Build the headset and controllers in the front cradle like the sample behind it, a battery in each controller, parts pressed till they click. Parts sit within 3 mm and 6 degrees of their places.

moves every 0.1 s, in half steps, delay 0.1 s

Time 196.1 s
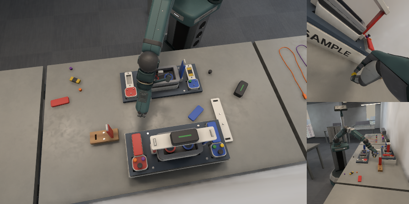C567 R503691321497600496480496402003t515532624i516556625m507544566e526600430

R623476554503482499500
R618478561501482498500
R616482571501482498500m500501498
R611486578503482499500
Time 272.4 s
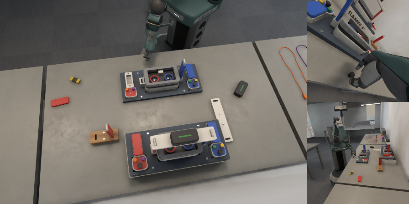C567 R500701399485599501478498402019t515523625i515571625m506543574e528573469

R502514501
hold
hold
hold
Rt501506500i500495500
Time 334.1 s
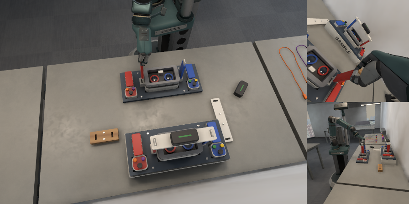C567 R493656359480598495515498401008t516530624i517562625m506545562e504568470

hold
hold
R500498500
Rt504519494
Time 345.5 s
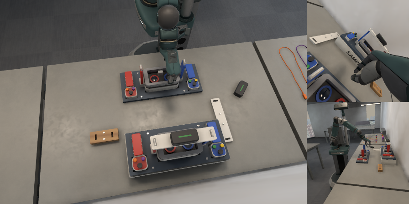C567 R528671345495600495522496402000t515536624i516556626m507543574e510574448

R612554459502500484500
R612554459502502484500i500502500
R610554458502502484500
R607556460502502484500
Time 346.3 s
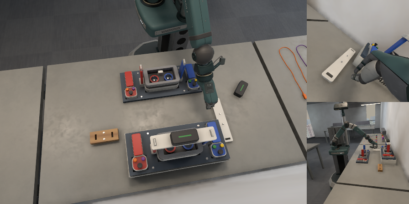C567 R572694328517599500517497402000t516537624i516556625m507543574e528593423

R527516492
hold
hold
hold
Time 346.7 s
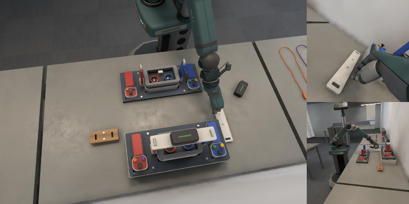C567 R575696327519598499517496402000t516537624i516556625m507543574e529595421

hold
R498502499
R498506499
R498516499
R500524500
R500528500
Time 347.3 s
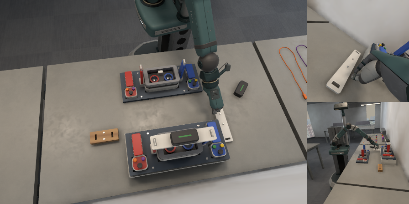C567 R575698327518598499517496402000t516537624i516556625m507543574e530596420

R499526502
R499522502
R500516500
R500510500
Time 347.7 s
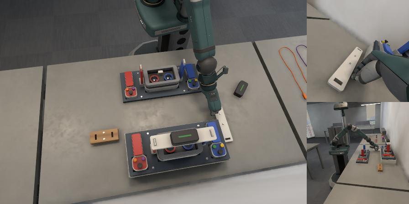C567 R575703327519598499517496402000t516537624i516556625m507543574e530599418

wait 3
Rt499500500
R500502500
R504502500
R510502502501500498500
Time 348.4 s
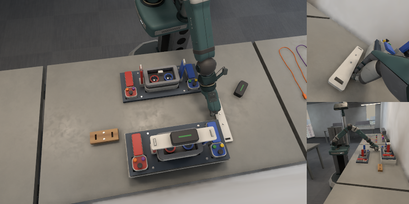C567 R575704327519598499517496402000t515537624i516556625m507543574e531599418

R518502503
R526502504502500496500
R536502506500500494500
R542502508500500494500t501499500
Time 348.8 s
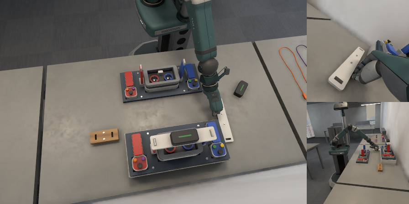C567 R579704327521598500517496401000t514538624i516556625m507543574e533600418

R542502508500500494500
R542502508502500494500
R540502508502500494500t502499501
R535502505500500494500
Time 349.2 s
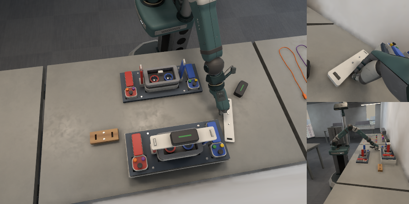C567 R588704329524597501517497401000t514538624i516556625m507543574e536601418

R524502504
R516502504t501498501
R506502502
R499500502
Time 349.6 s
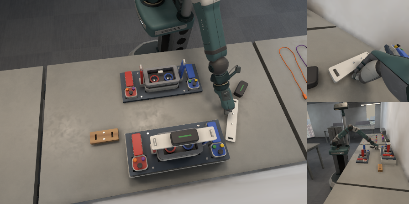C567 R593704329527596501517496401000t515538625i516556625m507543574e537602419

R497488501
R498474499
R498460499t500499499
R498458499t499500499
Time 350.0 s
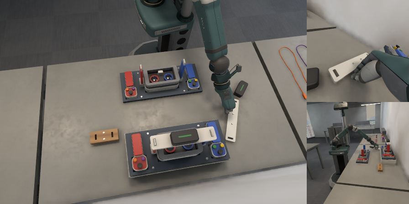C567 R592701329527596501517496401000t516537625i516556625m507543574e536600420

R500470500t499501499
hold
R500498500
hold
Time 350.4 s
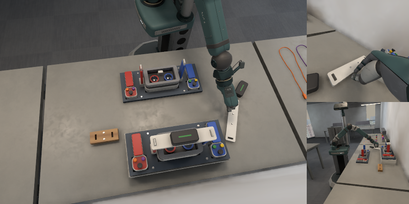C567 R592696329527596501517496401000t515537624i516556625m507543574e536598421

hold
hold
R503498499496494505500t500487500i499513500
R504496495490484509500t500475500i499525500
R508496490482474517500t500469500i499531500
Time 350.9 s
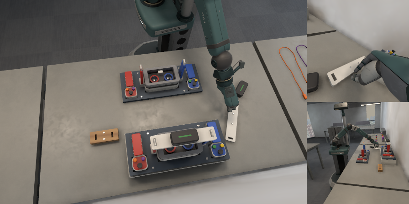C567 R593695329523597499522494403013t515527624i516568625m507543574e536598421

R509498489478466523500t500477500
R512500487473460528500
R514500486470456531500
R514502486469454535500
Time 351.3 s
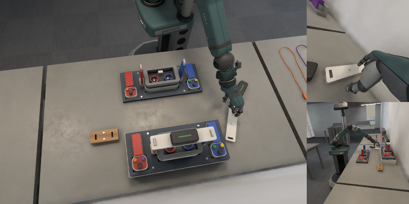C567 R594695325506599485550484415047t515504624i515589625m507543574e537600421

R514502486467456534500
R512504487467456534500
R512504487466458536500
R512506487466458536500
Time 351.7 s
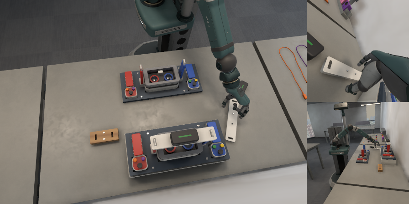C567 R596696322490591461578483440048t515504624i515589625m507543574e540602420

R512506487464460535500
R510508487467464534500
R509508489470468531500
R506506491475476524500
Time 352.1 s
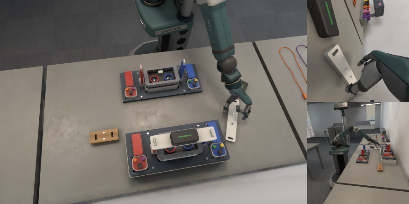C567 R598697318483576437594493467047t515504624i515589625m507543574e542605419

R504506495482482518500
R501504498489490511500
hold
hold
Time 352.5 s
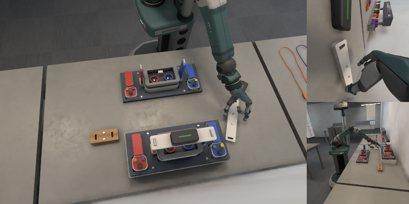C567 R599697317482568429597499475047t515504624i515589625m507543574e542606419

R500500500
R500502500t500505500i500494500
R500516500502500501500
R501530503i500494500
R502534501t500504500i500494500
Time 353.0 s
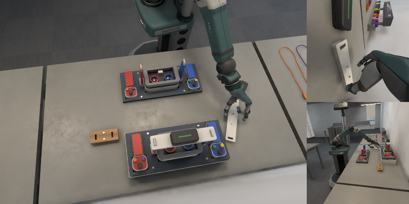C567 R599700317482568429597499475041t515507624i515584625m507543574e543607418

R500528500501502498500t500504500i500494500
R500516500t500504500i500495500
R499506502500500500500t500504500i500495500
Rt500503500i500495500
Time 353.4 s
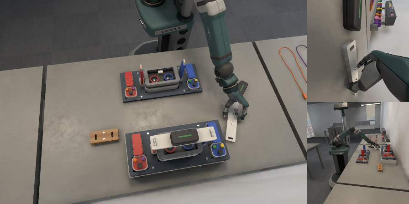C567 R599705317482569430597499475033t515512624i515577625m507543574e544610416

Rt500504500
Rt500504500i500496500
Rt500504500i500496500
Rt500504500i500496500
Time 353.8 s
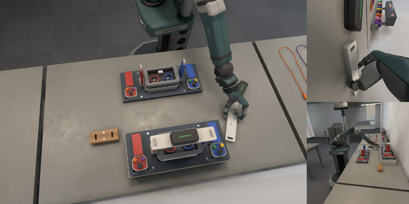C567 R599705317482569430597499475026t515517625i515573625m507543574e544610416

Rt500502500i500499500
Rt500506499i500495499m500500499
Rt501510498i501491498m500500497
Rt501510498i501490498
Rt500511499i501489498m500500497
Rm500500497
Rm500500497
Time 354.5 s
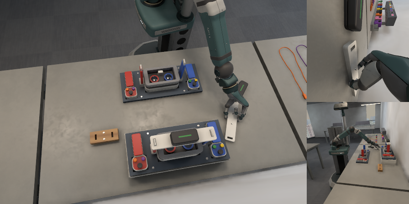C567 R599705317482569430597499475025t515518624i515572625m507543569e544610416

Rm500500497
hold
Rt501509498i502491498m500500497
R501498498505504498500t501507499i501493499m500500497
R501498498512506496500t501506499i501494499
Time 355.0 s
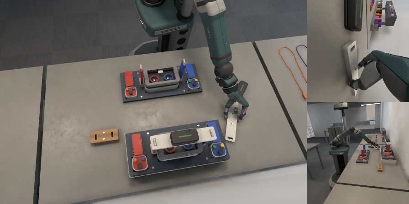C567 R599705317482570431597499474025t515517624i515572625m507543565e544610416

R501496498517510494500t500505500i500496500m500501499
R500496496523514492500t500504500m500501501
R500496496525518491500i500496500m500500503
R500496496525520491500t500503499i500496499
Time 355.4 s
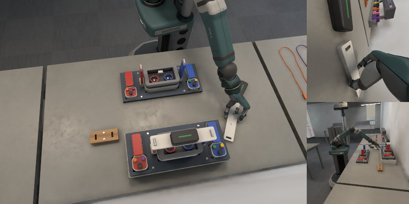C567 R599704317480580444593499464026t515517625i515572626m507544566e543611416

R500496496524520488500i501497499m500500503
R500496494524522488500m500500502
R500498496522522489500t501503500m500500502
R500498496520520489500m500500502
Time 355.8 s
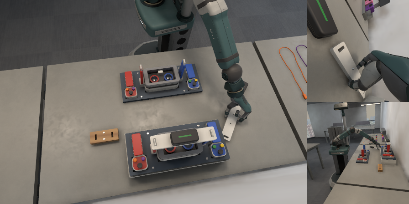C567 R599704316479590462587499450026t514517624i516572625m507544569e543613414

R499498497515518489500i500498500
R499498497512516492500
hold
hold
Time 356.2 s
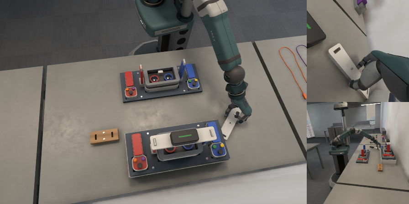C567 R599704316481594473581499441026t515517624i516573625m507544570e543615413

R500500500500500500500m500500501
hold
R500496500t501504500i500495500
R500482500t501509499i501491498m500500499
R500464500t501515498i501485497m500500497
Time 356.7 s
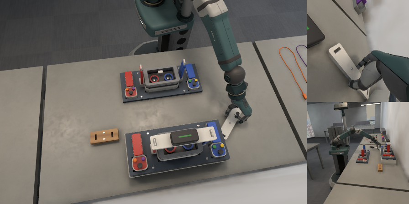C567 R599704316481594473581499441026t515517624i515572626m507544571e543614413

R500438500t501517497i502484496
R500416500t501518497i502484496m500500497
R499394502m500500497
R491384505500502500500m500500497
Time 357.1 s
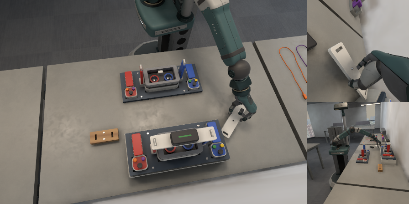C567 R599690316481594473581499441025t516518624i516571625m507544568e541607417

R459396516500504500500m500500497
R424418527500508500500
R396446533500512500500m500501498
R382468530500514500500
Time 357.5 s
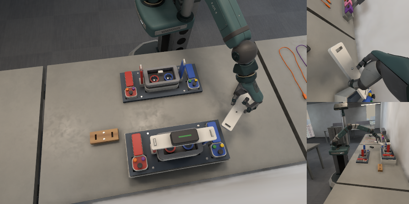C567 R585669321480594473577498437025t515518625i516571625m507544564e532592426

R372486521501516503500
R369498514501518503500
R369506503499520502500
R367512491499520502500
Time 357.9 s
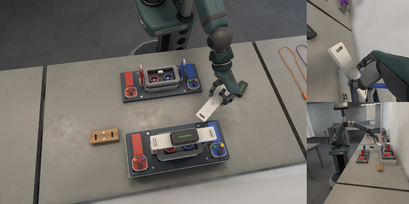C567 R562667325477594475570498429025t515518625i516571625m507545563e522583433

R368516479501520503500
R374522470501520503500
R386524467499520502500
R400524465499518502500
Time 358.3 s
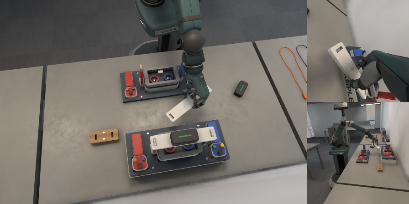C567 R536671320472594479559499419025t515518625i516571625m507545563e514584430

R422522468499514502500
R444522477499508502500
R470512488499504502500
R488504497500502500500
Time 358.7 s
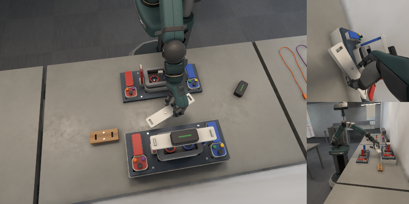C567 R522676315470594481552499414025t515518625i516571625m507545563e511586426

R496500498
hold
hold
B493500500
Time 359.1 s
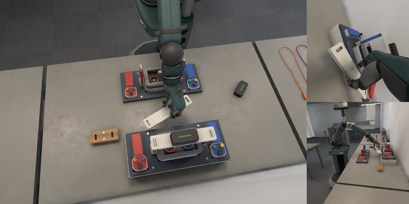C567 R521676314470594481551499414025t515518625i516571625m507545563e511587426

B481500500
B467500502
B455500504
B446499505
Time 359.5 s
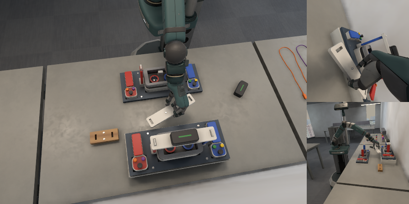C567 R532676318470594482551499414025t515518625i516571625m507545563e522587430

B439499504
B436499502
B436500500
B439500500
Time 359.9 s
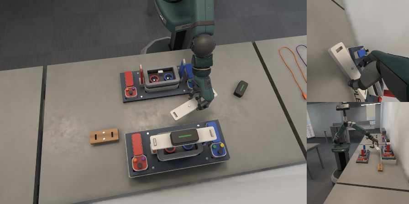C567 R555676325470594481551499414025t515518625i516571625m507545563e547587438

B445500500
B455499501
B467499501
B480500499
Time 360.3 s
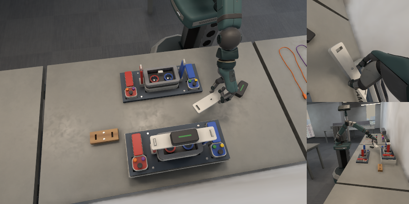C567 R576676332470594481552499414025t515518625i516571625m507545563e566587444

hold
hold
hold
hold
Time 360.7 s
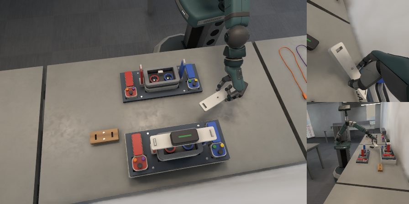C567 R579676333470594481551499414025t515518625i516571625m507545563e568587445

hold
hold
R491488505500502500500
R478474511
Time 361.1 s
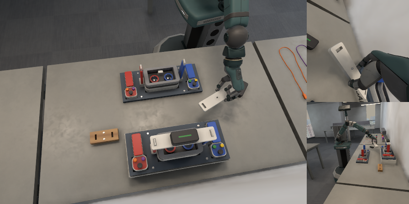C567 R578675333470594481551499414025t515518625i516571625m507545563e568586445

R454464522500506500500
R431464532500510500500
R407462542499514502500
R393460549499518502500
